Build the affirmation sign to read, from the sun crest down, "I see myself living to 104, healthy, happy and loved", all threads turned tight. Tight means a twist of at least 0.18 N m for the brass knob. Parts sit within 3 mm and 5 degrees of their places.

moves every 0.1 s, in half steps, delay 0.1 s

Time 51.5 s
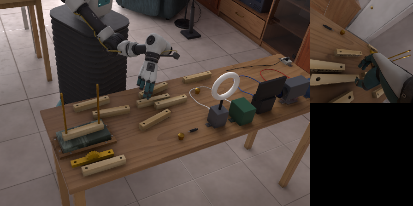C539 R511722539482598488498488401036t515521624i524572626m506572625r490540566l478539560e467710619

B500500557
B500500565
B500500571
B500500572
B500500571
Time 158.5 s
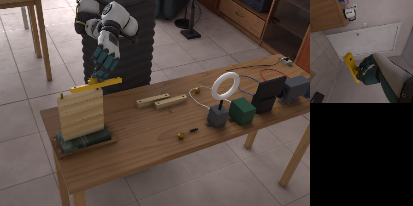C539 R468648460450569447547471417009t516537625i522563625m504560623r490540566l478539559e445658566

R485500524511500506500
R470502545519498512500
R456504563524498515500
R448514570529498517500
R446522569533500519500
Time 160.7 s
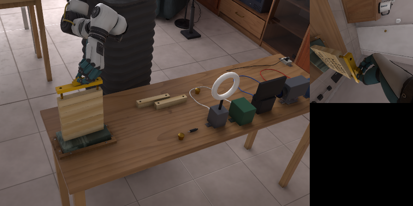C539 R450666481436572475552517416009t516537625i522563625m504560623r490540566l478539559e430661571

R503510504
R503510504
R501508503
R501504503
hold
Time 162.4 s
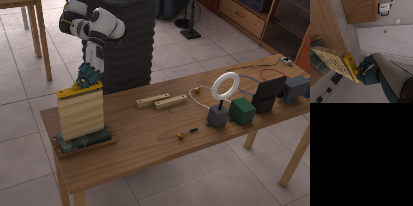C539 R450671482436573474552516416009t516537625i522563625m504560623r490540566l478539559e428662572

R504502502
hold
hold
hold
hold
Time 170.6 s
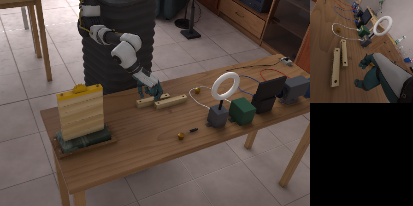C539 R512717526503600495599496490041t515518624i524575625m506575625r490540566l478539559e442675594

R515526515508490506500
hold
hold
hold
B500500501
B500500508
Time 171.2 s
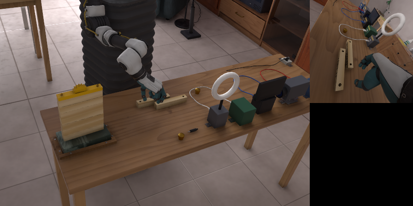C539 R515722528500600500600500496041t515518624i524575625m506575625r490540566l478539559e448674593

B500500520
B500500535
B500500548
B500500559
B500500565
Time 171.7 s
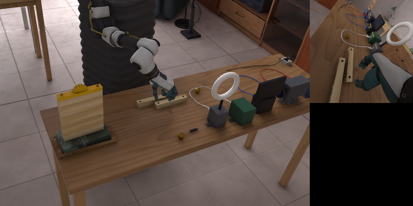C539 R530722535500600500600500508041t515518624i524575625m506575625r490540566l478539559e455674591

B500500571
B500500571
B500500568
B500500564
B500500556
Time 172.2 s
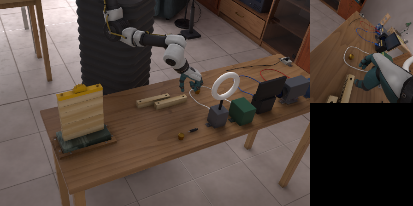C539 R562722556500600500593500536041t515518624i524575625m506575625r490540566l478539559e475674589

B500500544
B500500531
B500500517
hold
hold
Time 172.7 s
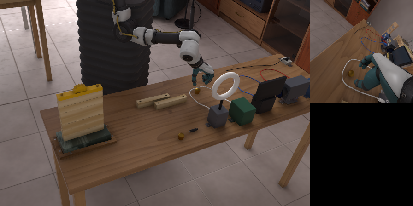C539 R571722566500600500589500546041t515518624i524575625m506575625r490540566l478539559e481674590

hold
hold
hold
R498506512
R496518521
R494540520500502500500
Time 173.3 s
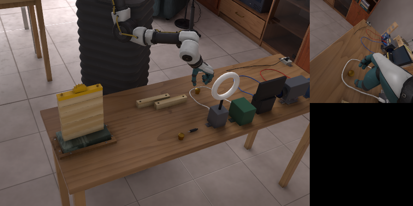C539 R571723567500600500589500545041t515518624i524575625m506575625r490540566l478539559e481674592

R497554510
R498550504
R499534502
R501516503
hold
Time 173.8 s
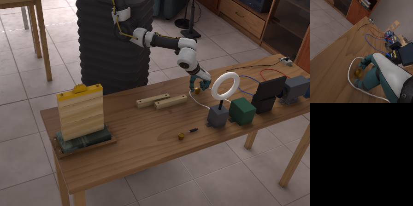C539 R570734569500600500589500545041t515518624i524575625m506575625r490540566l478539559e481675593

hold
hold
Rt500506500i500496500m500495500
hold
Ri500496500m500495500
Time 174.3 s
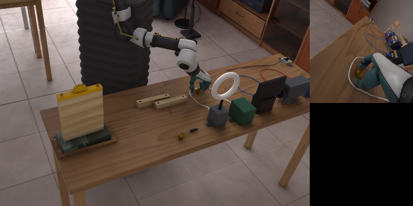C539 R570734569500600500589500545037t515521624i524573625m506573625r490540566l478539559e481675593

Rt500504500i500496500m500495500
Rt500504500i500496500m500495500
Rt500504500i500496500m500495500
Rt500504500i500496500m500495500
Rt500504500i500496500m500495500
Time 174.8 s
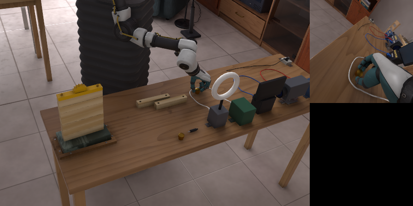C539 R570734569500600500589500545024t515527624i523567625m506565625r490540566l478539559e481675593

Rt500502500i500496500m501500500
Rt500499500i500496501m500501500
Rt500505499i500499500m500497499
Rt501511497i499498499m500494498r500501498l501500498
R499498502t501511497r500500497
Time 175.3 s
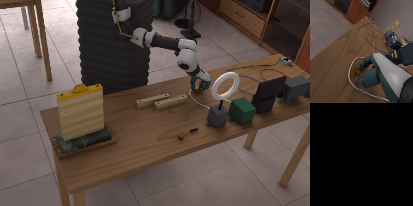C539 R570734569500600500589500545020t515528625i524564626m506564625r490540566l479539559e481675593

Rt501511497i499497498r500500497l501501497
Ri500496498m499494498r500500497
Rr500500497l501500498
Rr500500497l500500498
Rt500511497r500500497l500500498
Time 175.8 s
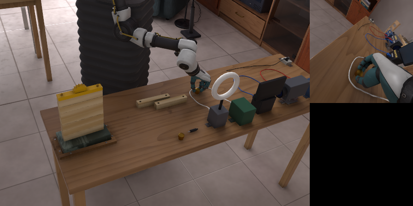C539 R570734569500600500589500545019t516530624i524564625m506563625r490540561l479540556e481675593

Ri499496499l500500498
Ri499495499r500501497l500501498
R502498501l500501498
Rt500512497m500493498l500501498
Rr499501499
Rl500501499
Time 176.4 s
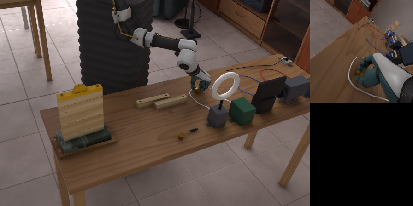C539 R571734569500600500589500545019t516530624i524564625m506563626r490541557l478541551e482674593

Rm500493497r500501499
hold
R500490500t500513496i499494499r500502499
R500474500
R499450493502500496500t500514496
R494428481505500491500
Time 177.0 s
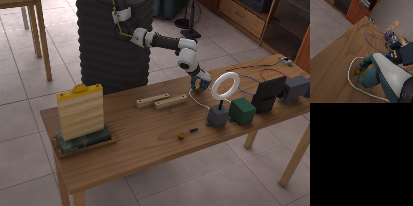C539 R571733568500600500590500545019t516530624i524564625m506563625r490543556l478542551e481675593

R486414461508500484500
R478412443510500476500
R471414429513500471500
R470420424515500472500
R470424419514500473500
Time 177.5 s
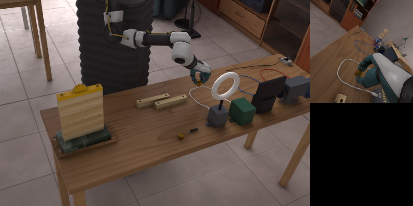C539 R567712556518598508588480544019t515530624i524564625m506563625r490543556l478542551e465670572

R469430416513500475500
R468436414511498479500
R467440411509498482500
R465442410507500486500
R464446409506500492500
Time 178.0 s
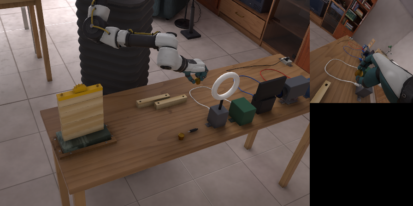C539 R560697536534592517582462542019t515530624i524564625m506563625r490543556l478542551e455655552

R464448409
R462448408500498500500
R459448409497498505500
R457448413494498511500
R456448416492500516500
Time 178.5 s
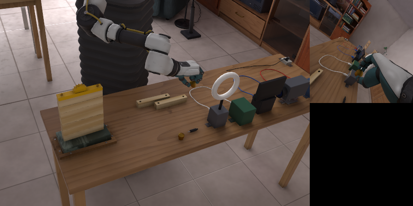C539 R550684510536592519581460542019t515530624i524564625m506563625r490543556l478542551e454638539

R453448417489500521500
R452446419488500523500
R450444422486500527500
R450444427484500530500
R451446434484502530500
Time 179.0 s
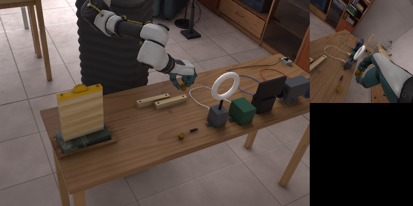C539 R539673490520597511586477545019t515530624i524564625m506563625r490543556l478542551e461630535

R460454448486502527500
R470466466489500521500
R482478482493500514500
hold
hold
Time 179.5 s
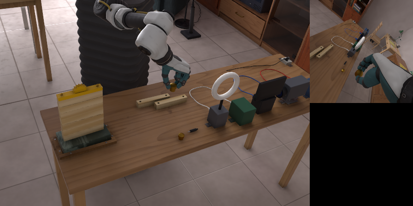C539 R529664477501600501589499545019t515530624i524564625m506563625r490543556l478542551e472624533

hold
hold
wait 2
R498494508
hold
hold
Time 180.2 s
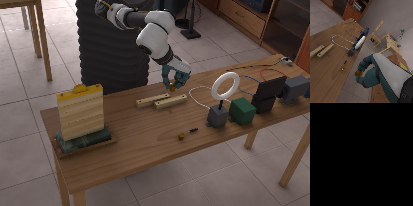C539 R529663477500600500589500545019t515530624i524564625m506563625r490543556l478542551e472624533

hold
R497496505
B500500493
B500500480
B500500465
B500500452
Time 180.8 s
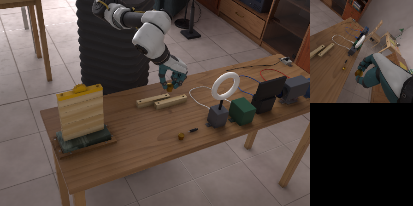C539 R525663476500600500590500543019t515530624i524564625m506563625r490543556l478542551e469624533

B500500442
B500500434
B500500429
Rt500513497i499493498m500492497 B500500427
B500500430
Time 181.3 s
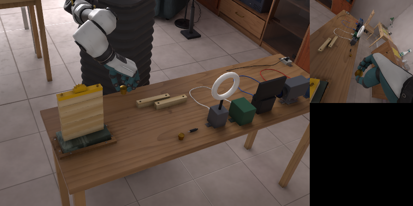C539 R483663468500600500598500522019t515530624i524564625m506563625r490543556l478542551e441624537

B500500435
B500500442
B500500451
B500500463
B500500478
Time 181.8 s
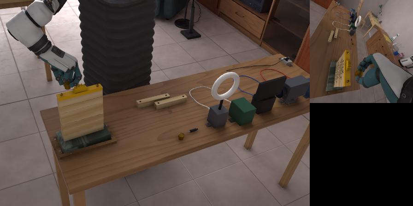C539 R439663471500600500600500498019t515529625i524563625m506563625r490543556l478542551e414624547

hold
hold
hold
hold
hold
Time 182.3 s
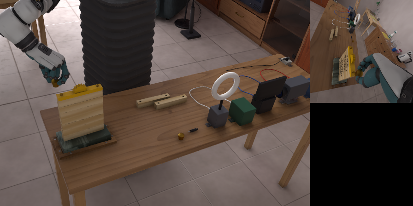C539 R432663472500600500600500494019t515529625i524563625m506563625r490543556l478542551e410624549

R502496505
R512504506
R524514506
R524520506
R515520506498500499500
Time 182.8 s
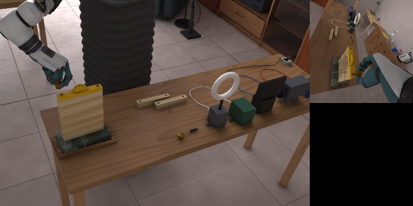C539 R435666472500600500600500494019t515529625i524563625m506563625r490543556l478542551e411625549

R506516505
R502512505
hold
hold
hold
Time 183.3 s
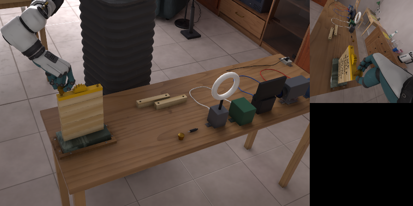C539 R436670472500600500600500494019t515529625i524563625m506563625r490543556l478542551e412627550

hold
Rt502514496i499494498
hold
R499494506
hold
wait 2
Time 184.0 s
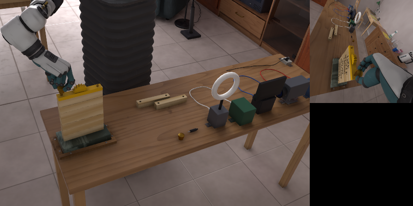C539 R436670472500600500600500494019t516529625i524563625m506563625r490543556l478542551e412627550

R501496507
R500498509
R500500509
R501502507
R502504505
R502506505
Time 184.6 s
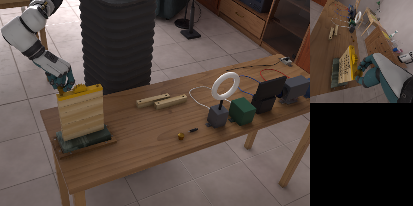C539 R436671473500600500600500494019t516529625i524563625m506563625r490543556l478542551e411628551

R500504504
R500502504
hold
hold
R502498505
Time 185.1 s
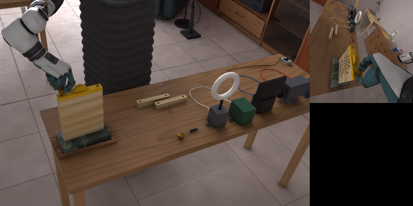C539 R436672473501600499600499494019t516530625i524563625m506563625r490543556l478542551e411628551

R504494505
hold
R504496505
R502498505t500513496
hold
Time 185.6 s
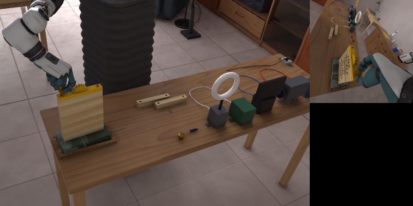C539 R436671473500600500600500494019t516530624i524563625m506563625r490543556l478542551e411628551

R499500506
R500502504
hold
hold
R496498503
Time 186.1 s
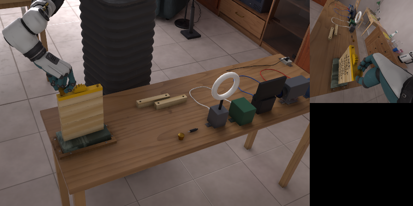C539 R436672473501600500600499494019t515529624i524563625m506563625r490543556l478542551e412628551

R494496503
R494496503
hold
R498496504
R499496506
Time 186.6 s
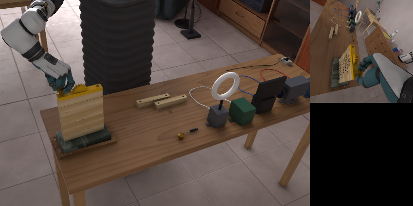C539 R435672472501600500600499494019t515529624i524563625m506563625r490543556l478542551e411628550

R501498507
R502500505
hold
hold
R502490505
R503486504
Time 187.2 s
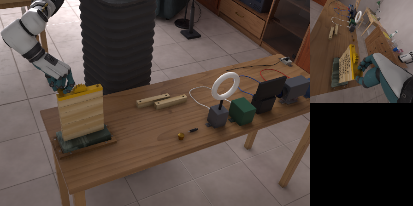C539 R435672472500600500600500494019t515529624i524563625m506563625r490543556l478542551e412628550

R502482505
R503480506500500500500
hold
hold
hold
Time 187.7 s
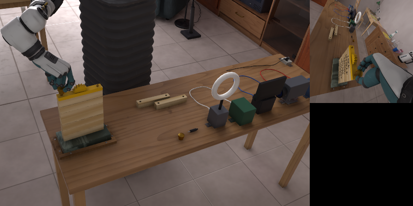C539 R436670472500600500600500494019t515529624i524563625m506563625r490543556l478542551e411627550

R502498505
hold
hold
hold
R499498506
R499502506
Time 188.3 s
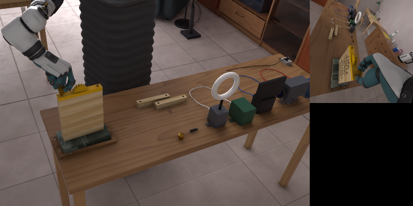C539 R436670473500600500600500494019t515529624i524563625m506563625r490543556l478542551e412628550

R499506506
R502504505
R502502505
hold
R502498505
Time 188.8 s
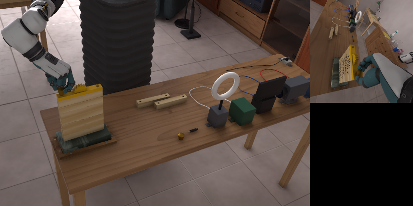C539 R436672473500600500600500494019t515529624i524563625m506563625r490543556l478542551e412628550

hold
hold
R503492508
R506488510
hold
R506490510
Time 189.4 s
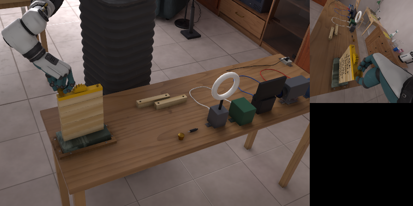C539 R436672473500600500600500494019t514528624i523562625m506562625r490543556l478542551e411628551

R508492511498500499500
hold
R505496507
R502498505t504515496i500497498m500494497
hold
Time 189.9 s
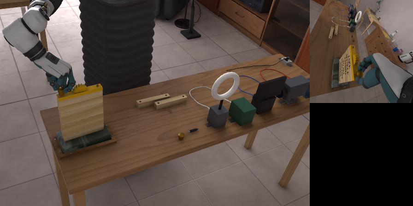C539 R436672473500600499600500494019t514528624i523562624m506562625r490543556l478542551e410629551

R503498506
hold
hold
R503494504
R503492504
R503492504
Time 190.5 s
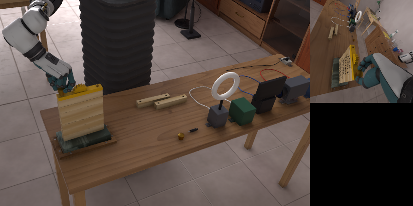C539 R436672473500600500600500494019t515528624i524562624m506562625r490543556l478542551e411628551

hold
hold
R502496505
R502498505
R502500505
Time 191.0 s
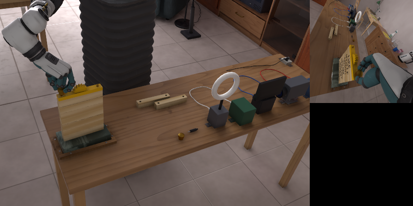C539 R436672473500600500600500494019t516528624i524563624m507562625r490543556l478542551e411628551

hold
hold
hold
R502492505
R500488504
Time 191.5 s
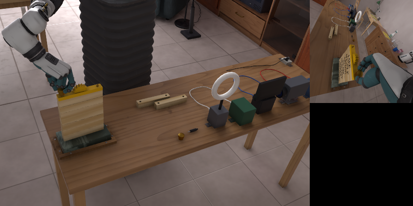C539 R436672473500600500600500494019t516528624i524562624m506562625r490543556l478542551e411628551

R500484504
R502484505
hold
hold
hold
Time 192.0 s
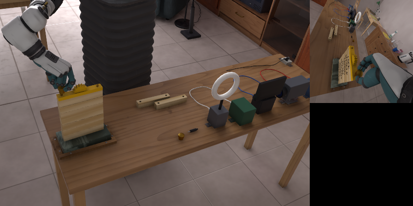C539 R436670473500600500600500494019t516529624i524563624m507563625r490543556l478542551e411628551

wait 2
R500496504
hold
R499498506
R499500506
R500500504
R500500504
R502500505
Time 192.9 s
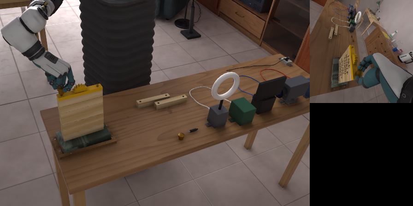C539 R436671473500600500600500494019t516529624i524563624m507563625r490543556l478542551e411628551

R500502504t500514496i499495499
hold
R500498504
R501498507500500500500
hold
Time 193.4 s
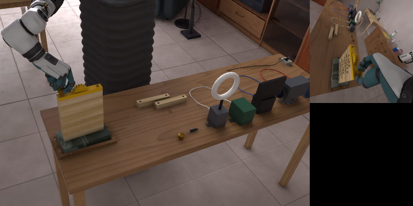C539 R436672472501600500600499494019t516529624i524563624m507563625r490543556l478542551e411628550

hold
hold
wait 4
R500496504500526500500
R500496504500552500500
R499496506500566500500
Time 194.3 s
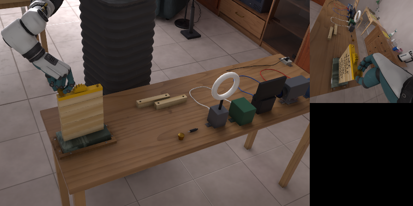C539 R435672472500600500599500488019t516529624i524563624m507563625r490543556l478542551e409629552

R500496504500568500500
R500496504500572500500
R500496504498574499500
R502496505498574499500
R503496504498572499500t503513497m499491497
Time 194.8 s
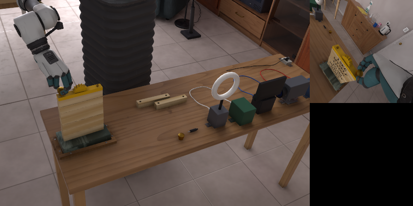C539 R435672473500600500576500435019t514530624i524563624m507564625r490543556l478542551e388624563

R503496504498574499500
R501496503500580500500
R501496503500590500500
R501496503500598500500
R499496502499606502500
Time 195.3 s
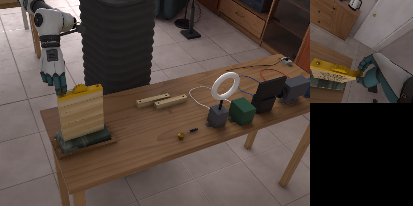C539 R435672473501600500519500402019t515530624i524563624m506564625r490543556l478542551e387630566

R499496502499608502500
R501496503502610501500
R500496504502610501500
R500496504504610502500
R502496505503610504500
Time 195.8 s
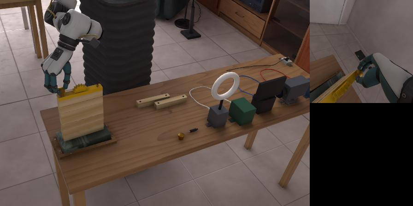C539 R435672473502600499435500424019t516529625i524563624m506563625r490543556l478542551e420651563

R502496505501606503500
R502496505501592503500
R502496505502576501500
R500496504500564500500
R500496504500554500500
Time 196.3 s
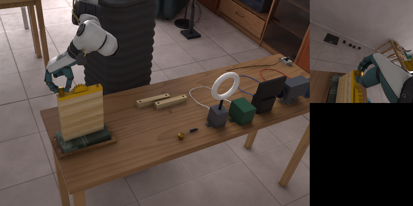C539 R436672473500600500400500498019t516529625i524563624m506563625r490543556l478542551e447640552

R501496507500532500500
hold
hold
Rt500513496i499496499m500493497
R499496506500496500500t500506499i499498500m500497499
